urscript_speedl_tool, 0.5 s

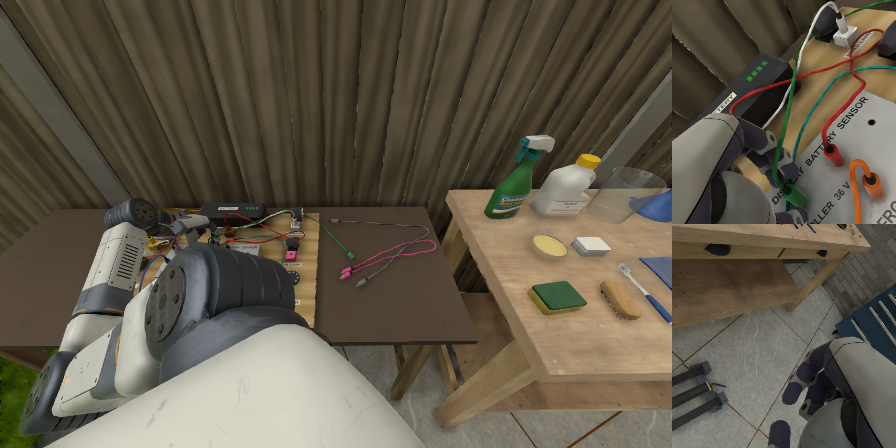R 538 355 -304, 0 100 -1, 85 0 52, 6, tips 18 32 106, 18 62 108, 7 44 74, -10 40 66, -22 39 59. L -369 566 500, 11 99 -4, -34 0 -94, 24, tips 15 -28 125, 24 -66 126, 6 -66 125, -10 -41 66, -22 -39 60. Base. Head 58 43. Camera 1448, 0 69 73, 100 0 0

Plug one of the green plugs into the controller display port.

speedl(in_tool([0.000, 0.000, 0.000, 0.00, 0.00, 0.00]), a=5) # right
rq_move(237) # right
set_thumb([0.000, 0.000, 0.000]) # right
set_index([0.000, 0.000, 0.000]) # right
set_middle([0.000, 0.000, 0.000]) # right
set_ring([0.000, 0.000, 0.000]) # right
set_little([0.000, 0.000, 0.000]) # right
speedl(in_tool([0.002, 0.000, 0.003, 0.00, 0.00, -0.01]), a=5) # left
rq_move(222) # left
set_thumb([0.000, -0.013, 0.000]) # left
set_index([0.000, 0.010, -0.001]) # left
set_middle([0.000, 0.011, 0.000]) # left
set_ring([0.000, 0.000, 0.000]) # left
set_little([0.000, 0.000, 0.000]) # left
set_base([0.000, 0.000, 0.000])
set_head([0.00, 0.00])
